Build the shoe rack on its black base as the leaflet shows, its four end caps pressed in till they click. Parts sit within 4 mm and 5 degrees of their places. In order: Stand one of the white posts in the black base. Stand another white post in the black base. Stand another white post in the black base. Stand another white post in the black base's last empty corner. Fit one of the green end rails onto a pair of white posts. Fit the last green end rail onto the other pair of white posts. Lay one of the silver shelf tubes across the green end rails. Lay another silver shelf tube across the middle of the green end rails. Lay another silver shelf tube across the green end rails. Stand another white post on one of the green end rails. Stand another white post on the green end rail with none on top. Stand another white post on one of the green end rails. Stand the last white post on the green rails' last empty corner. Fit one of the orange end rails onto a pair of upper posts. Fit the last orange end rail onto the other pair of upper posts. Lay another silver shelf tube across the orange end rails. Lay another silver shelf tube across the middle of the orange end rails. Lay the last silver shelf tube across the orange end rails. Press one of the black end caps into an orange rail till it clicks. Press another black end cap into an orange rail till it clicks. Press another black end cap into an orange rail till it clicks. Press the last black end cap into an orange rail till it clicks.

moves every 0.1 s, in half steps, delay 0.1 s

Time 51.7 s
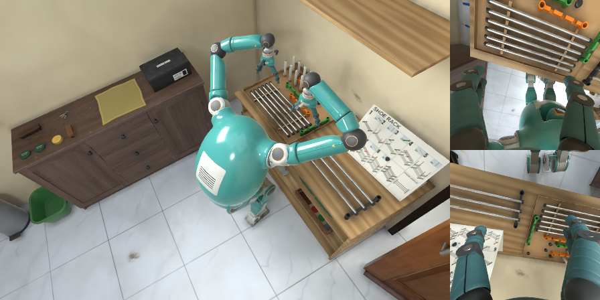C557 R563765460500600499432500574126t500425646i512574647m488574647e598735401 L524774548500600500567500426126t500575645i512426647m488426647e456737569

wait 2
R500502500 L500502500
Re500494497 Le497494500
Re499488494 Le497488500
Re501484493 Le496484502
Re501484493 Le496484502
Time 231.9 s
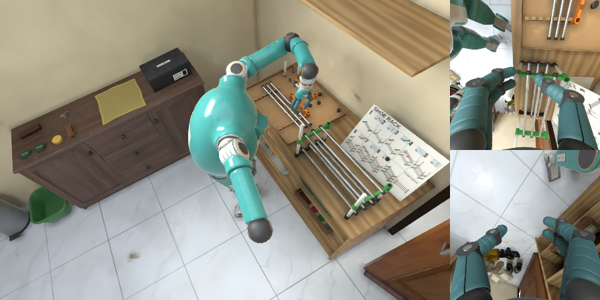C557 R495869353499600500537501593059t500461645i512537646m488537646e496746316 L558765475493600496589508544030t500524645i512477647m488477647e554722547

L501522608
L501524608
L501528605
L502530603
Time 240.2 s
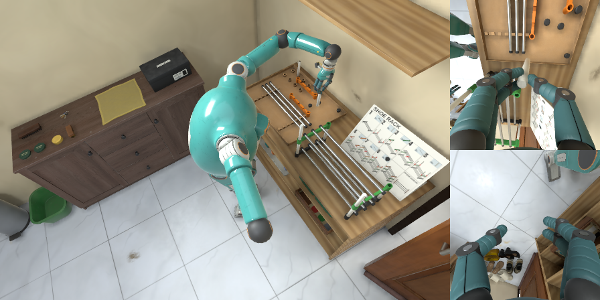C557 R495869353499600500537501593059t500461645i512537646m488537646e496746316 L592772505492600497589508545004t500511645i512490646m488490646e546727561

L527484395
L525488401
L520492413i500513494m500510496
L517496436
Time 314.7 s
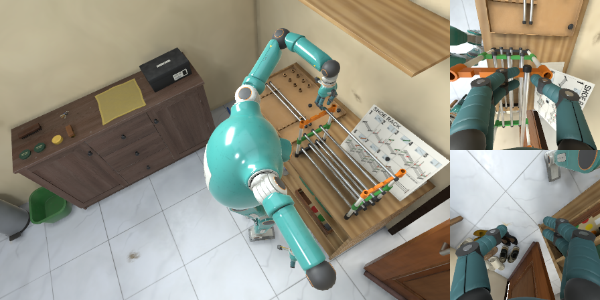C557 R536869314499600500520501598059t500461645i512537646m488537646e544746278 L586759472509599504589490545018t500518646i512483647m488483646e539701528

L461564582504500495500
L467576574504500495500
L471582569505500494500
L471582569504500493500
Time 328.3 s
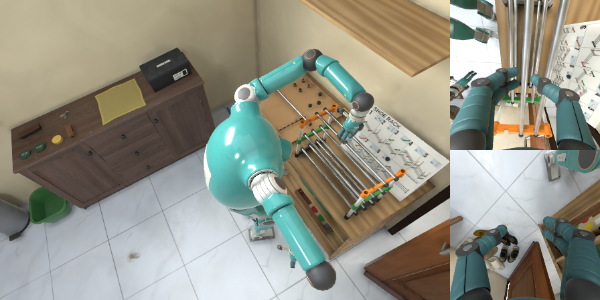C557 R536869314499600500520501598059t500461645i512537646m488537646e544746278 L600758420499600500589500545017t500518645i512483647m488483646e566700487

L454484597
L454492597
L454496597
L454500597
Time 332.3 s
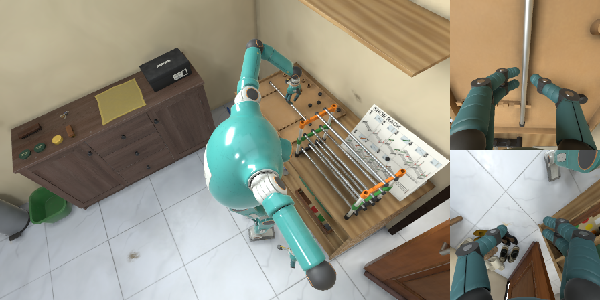C557 R536869314499600500520501598059t500461645i512537646m488537646e544746278 L563833547500600499589501546018t500518645i512483647m488483646e507724548

L483530530502500501500
L492530516
L498528506
L499524502
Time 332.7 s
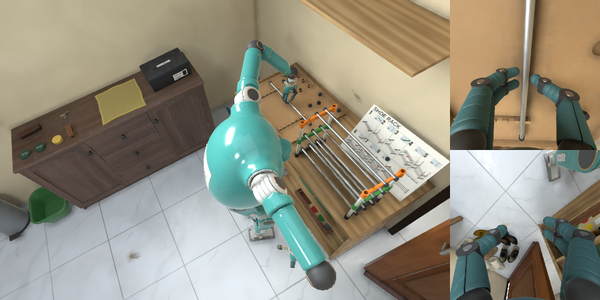C557 R536869314499600500520501598059t500461645i512537646m488537646e544746278 L559839554499600500589501546018t500518645i512483647m488483646e507727549

L500514500
hold
hold
L500500500t500496500i500505500m500503500
Lt500495500i500506500m500504500
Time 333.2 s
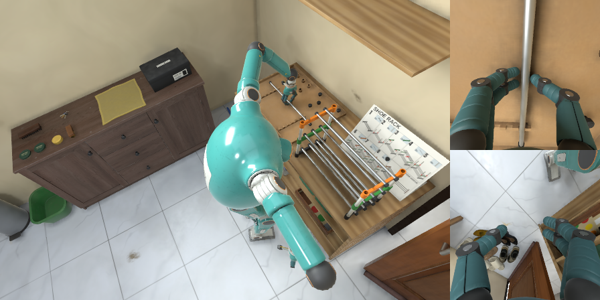C557 R536869314499600500520501598059t500461645i512537646m488537646e544746278 L559842554499600500589501546018t500518645i512483647m488483646e508729549

Lt500495500m500504500
Lt500499500m500504500
Lt500499499m500500501
Lt500489495i500509496m500507497
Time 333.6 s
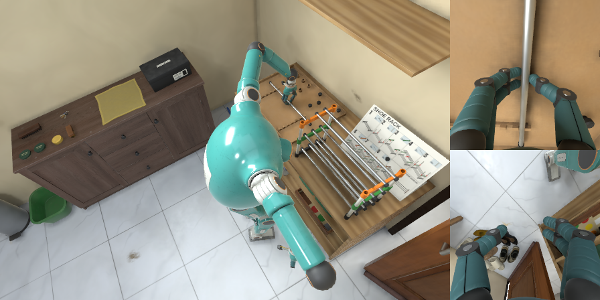C557 R536869314499600500520501598059t500461645i512537646m488537646e544746278 L559842554499600500589501546011t500515646i512487647m488486647e508729549

Lt500479490i500516493m500514494
Lt500474486i500522489m500519490
hold
Lt500476487m500519491
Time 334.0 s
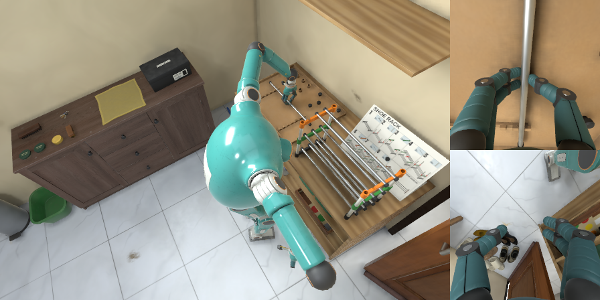C557 R536869314499600500520501598059t500461645i512537646m488537646e544746278 L559842554499600500589501546008t500512645i512488647m488488646e508729549

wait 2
L501476498
L504450495
L516426484
L527414471
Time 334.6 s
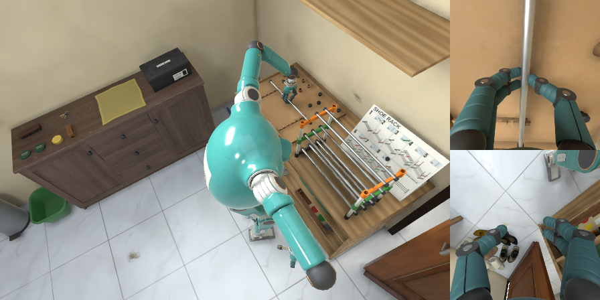C557 R536869314499600499520501598059t500461645i512537646m488537646e544746278 L560837554499600500589500546007t500512645i512488647m488488646e506726549

L542410459
L548412452500500500500
L552418444e517480496
L553420443e525482495
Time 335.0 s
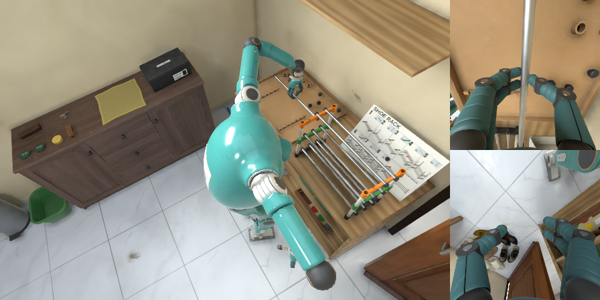C557 R536869314499600500520501598059t500461645i512537646m488537646e544746278 L567818545500600500589500546007t500512645i512488647m488488646e504720548

L555422439e532486493
L554426438e536490491
L555424437e541486488
L554426435
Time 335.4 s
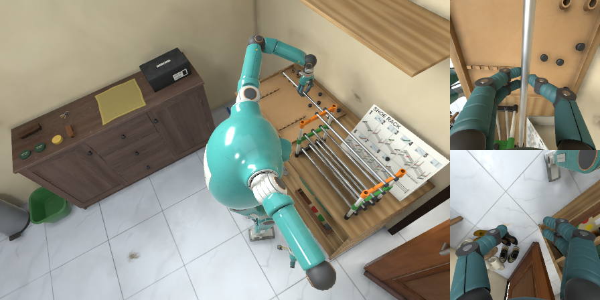C557 R535869314499600499520501598059t500461645i512537646m488537646e544746278 L579802533500600500589500546007t500512645i512488647m488488646e510717546

L553428433
L551428433
L548426430
L544428428
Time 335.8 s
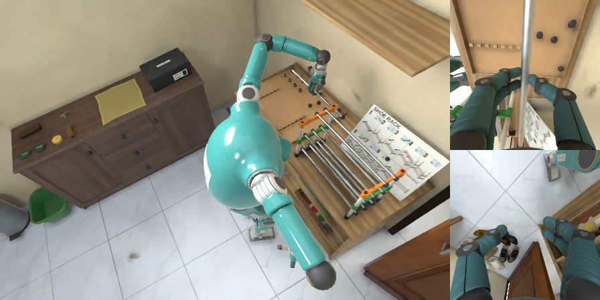C557 R536869314499600500520501598059t500461645i512537646m488537646e544746278 L590786519499600500589500546007t500512645i512488647m488488646e521714543

L540428424
L537428421
L529432418
L522438411e547470459
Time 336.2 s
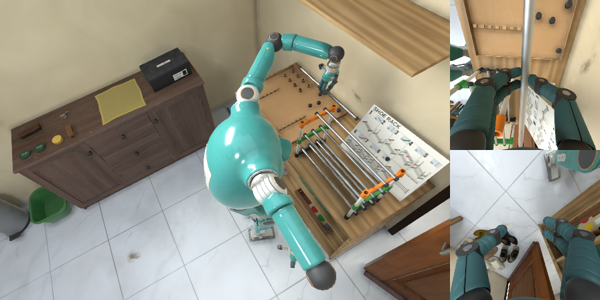C557 R536869314499600499520501598059t500461645i512537646m488537646e544746278 L599770503499600500589500546007t500512645i512488647m488488646e532710536

L514446405500502500500e546468455
L506454399
L497462394
L490480393
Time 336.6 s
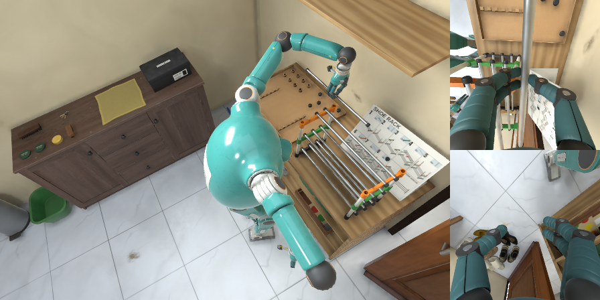C557 R536868314500600500520501598059t500461645i512537646m488537646e544745278 L603758483500600501589500545007t500512645i512488647m488488646e542704527

L484488391
L481494391
L480500390e537484443
L480504390e537484437
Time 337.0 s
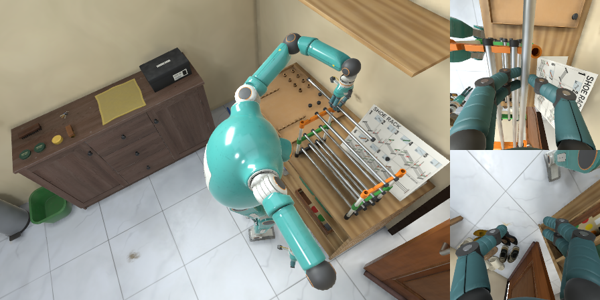C557 R536869314499600499520501598059t500461645i512537646m488537646e544746278 L600755459499600501589500545007t500512645i512488647m488488646e551701516

L479506391e537488434
L477510390e536492428
L479510391
L481506391
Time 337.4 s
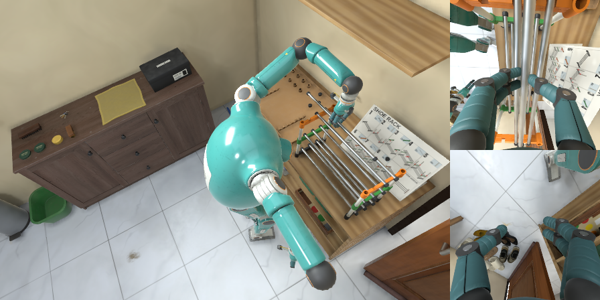C557 R535869314499600499520501598059t500461645i512537646m488537646e544746278 L595757436499600501589500545007t500512645i512488647m488488646e560699501

L485508399
L490504409
L495500431
L496500455
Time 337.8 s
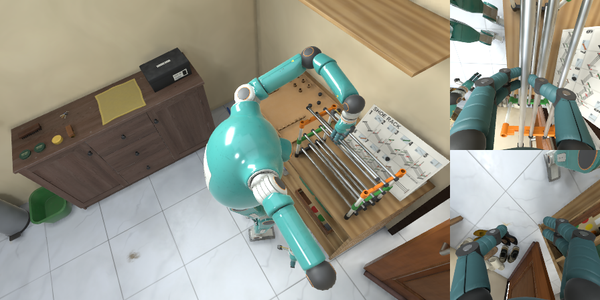C557 R536869314499600500520501598059t500461645i512537646m488537646e544746278 L592758414499600501589500545007t500512645i512488647m488488646e565698484

L498498480t500477488m500519491
L499498494
hold
hold
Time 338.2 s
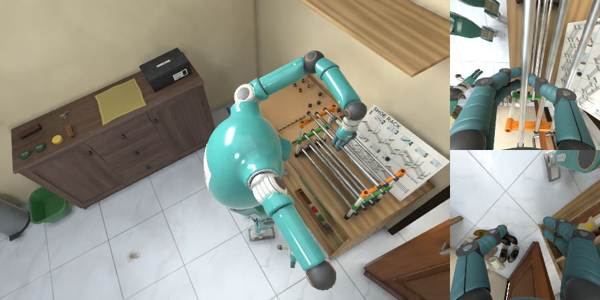C557 R536869314499600500520501598059t500461645i512537646m488537646e544746278 L591758408499600501589500545007t500512645i512488647m488488646e566698478

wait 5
L500502500
L501506498
L503510497503500500500
L503510497504500501500
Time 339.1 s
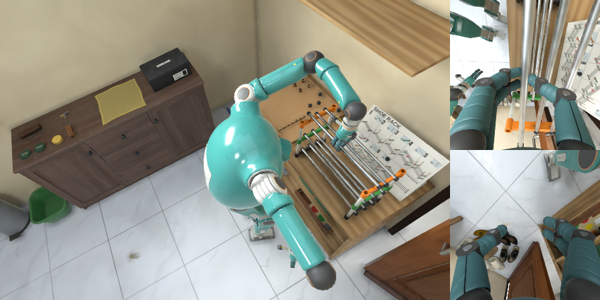C557 R536869314499600500520501598059t500461645i512537646m488537646e544746278 L591759408499600500589501545007t500512645i512488647m488488646e566698478

L503510497
L504510498502500501500
L503512500502500501500
L501512498
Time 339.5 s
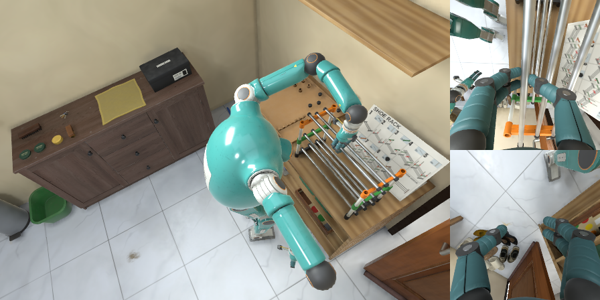C557 R536869314499600500520501598059t500461645i512537646m488537646e544746278 L592761407499600503589500545007t500512645i512488647m488488646e567699476

L500510497
L500510500
L499512502502500501500
L499512502
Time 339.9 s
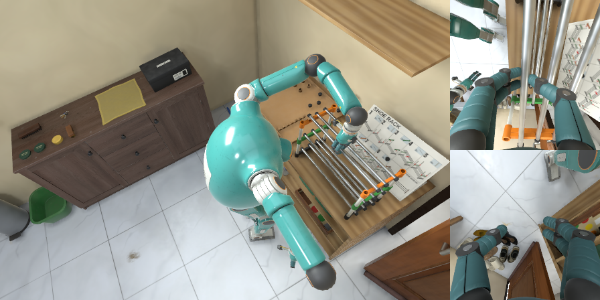C557 R536869314499600500520501598059t500461645i512537646m488537646e544746278 L592763407498600503589500545007t500512645i512488647m488488646e568700476

L497508503
L496506507
L498506509498500499500
L498508506497500497500
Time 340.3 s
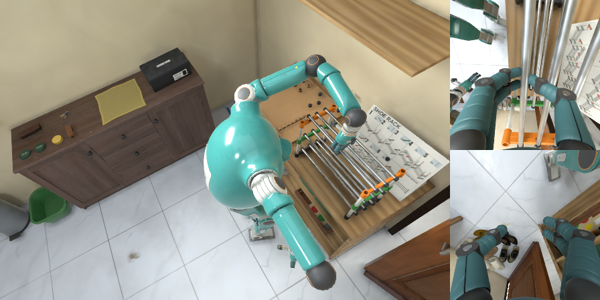C557 R536869314499600500520501598059t500461645i512537646m488537646e544746278 L592765408498600504589500545007t500512645i512488647m488488646e568701476

L499508502497500497500
L501508498496500499500
L503510497m500520490
L501510498498500499500
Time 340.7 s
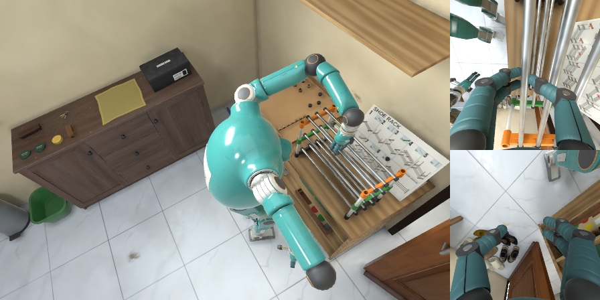C557 R536869314499600500520501598059t500461645i512537646m488537646e544746278 L591767408499600501589500545007t500512645i512488647m488488646e568702478

L498508499498500499500
L500500500500500500500
hold
hold
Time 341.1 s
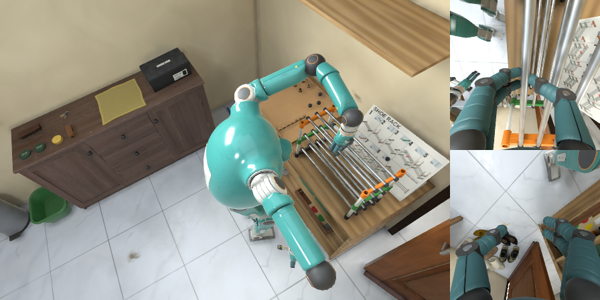C557 R536869314499600500520501598059t500461645i512537646m488537646e544746278 L591768408499600500589500545007t500512645i512488646m488488646e568703479

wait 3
Lt500484493i500516494m500514494
Lt500495498i500505498m500504498
Lt500501500i500499500m500499500
Lt500502500i500498500m500498500
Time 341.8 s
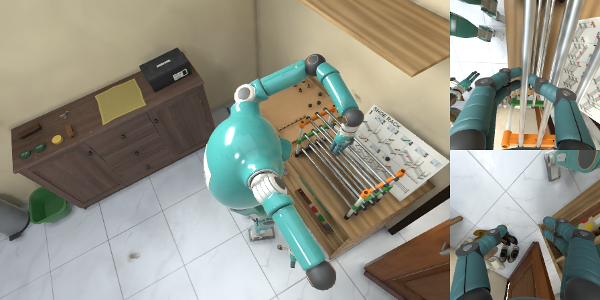C557 R536869314499600500520501598059t500461645i512537646m488537646e544746278 L592768408499600501589500545008t500513645i512488647m488487646e568703479

Lt500502500i500497500m500497500
Lm500498500
hold
Lt500501500i500498500
L500496500t500505500i500495500m500496500
L499478502t500512500i500489499m500489500
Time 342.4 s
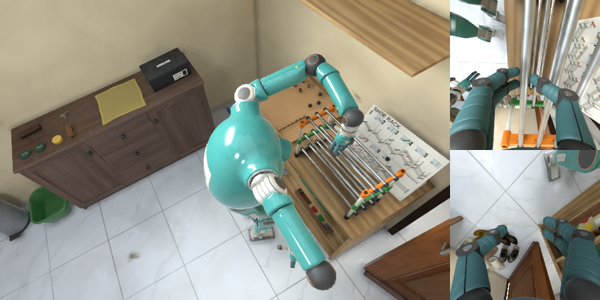C557 R536869314499600500520501598059t500461645i512537646m488537646e544746278 L592768408499600501589500545015t500516645i512484647m488484646e568703479

L499460504
L497456519i500493500
L496460539500502500500
L493466567500504500500
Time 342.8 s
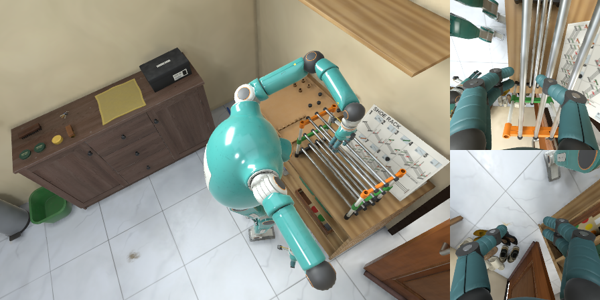C557 R536869314499600500520501598059t500461645i512537646m488537646e544746278 L591761411500600501589500545036t500527645i512474646m488474646e567700480

L491472589500504500500
L490478603499508502500
L490484606500510503500
L490490606502512501500
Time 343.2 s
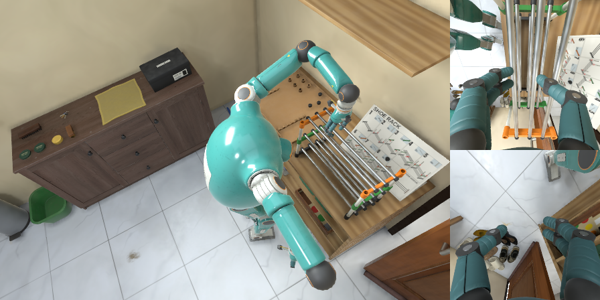C557 R536869314499600500520501598059t500461645i512537646m488537646e544746278 L589755430499600500591501541037t500528645i512473647m488473646e561697496

L490496606502512501500
L491502607502512501500
L493508609500510503500
L494514607500510503500e441512571
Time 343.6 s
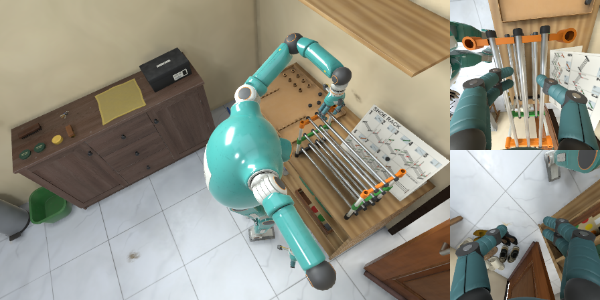C557 R536869314499600500520501598059t500461645i512537646m488537646e544746278 L587754453499600500595501533037t500528645i512473647m488473646e551700515

L495522603500512500500
L496536598500512500500
L499550592502512501500
L501566584502512501500
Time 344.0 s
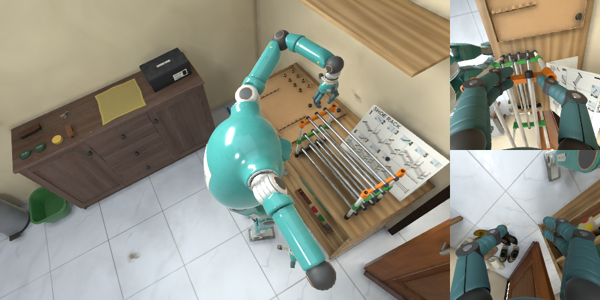C557 R536869314499600500520501598059t500461645i512537646m488537646e544746278 L586760475498600500597502525037t500528645i512473647m488473646e539704529

L503576575500512500500
L504580571500510500500
L505582569502510501500
L508582569502512501500
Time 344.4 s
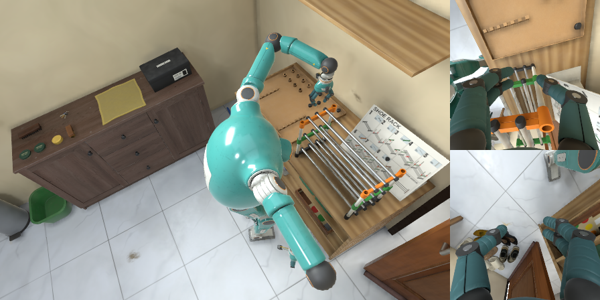C557 R536869314499600500520501598059t500461645i512537646m488537646e544746278 L587777491497600500599503516037t500528645i512473647m488473646e531712537

L508582569499512502500
L508580572499512502500e484524513
L507578573500512500500e487520510
L510578573501512498500
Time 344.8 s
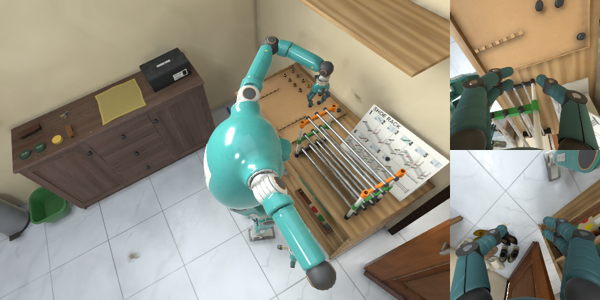C557 R536869314499600500520501598059t500461645i512537646m488537646e544746278 L588794506496600500600504507037t500528645i512473647m488473646e527718541

L507580573500510500500
L508578575500510500500
L510574576500512500500
L510574573500512500500
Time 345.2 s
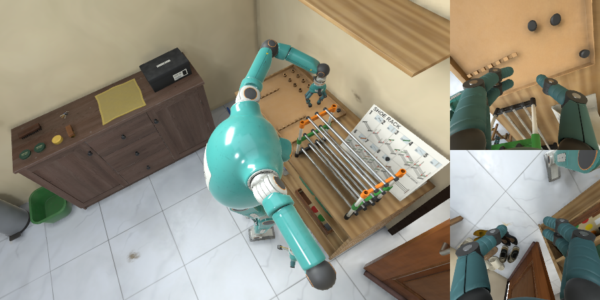C557 R536869314499600500520501598059t500461645i512537646m488537646e544746278 L590811522496600500600504499037t500528645i512473647m488473646e526724543

L508572572500510500500
L507562563500508500500
L508548550
L507540542501504498500
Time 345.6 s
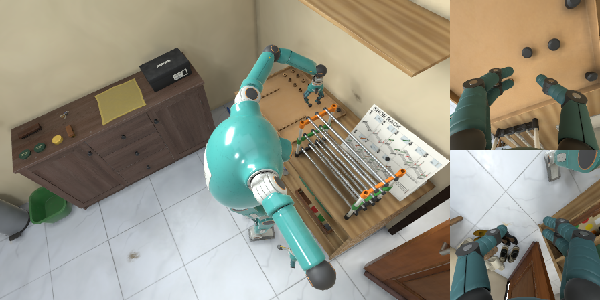C557 R536869314499600499520501598059t500461645i512537646m488537646e544746278 L592825537495600499600505492037t500528645i512473647m488473646e528732542

L503536537
L501522521
hold
hold
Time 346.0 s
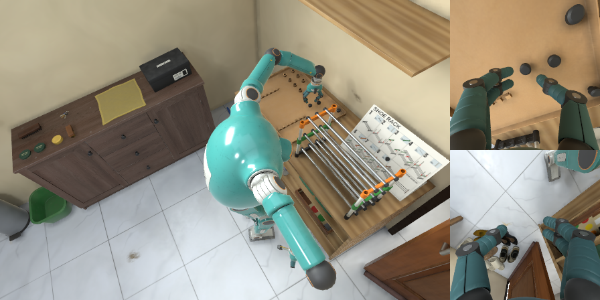C557 R536869314499600500520501598059t500461645i512537646m488537646e544746278 L592831543496600500599504491037t500528645i512473647m488473646e529737542

hold
hold
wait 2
L503516500
L503532500502502501500t500497500i500503500m500503500
